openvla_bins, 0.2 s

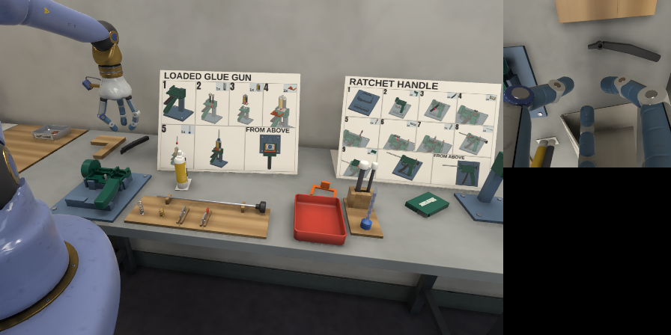R -397 -133 889, -3 85 53, 68 -37 63, 36, tips 0 -26 147, 22 13 146, -23 13 146. Base. Camera 443, 2 -86 -50

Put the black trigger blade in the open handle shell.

124 118 148 128 178 162 65 128 128 128 128 128 128 128 128 128 128 128 128
